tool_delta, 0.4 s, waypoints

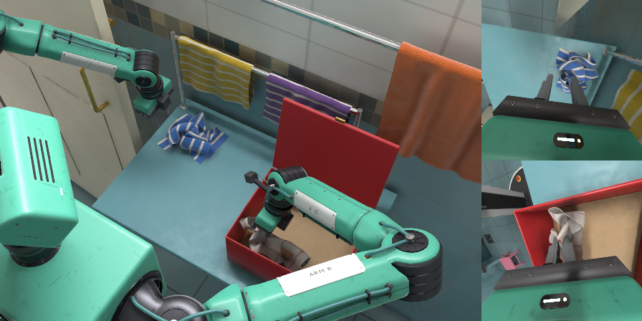R 36 1217 619, -27 95 -14, 50 26 83, 9. L -244 1170 970, 4 100 8, 53 -9 84, 36. Base. Camera 1328, -1 82 57, 100 1 0

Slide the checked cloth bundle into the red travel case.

R491498469493493499496 L500500500500500500500 B500500500
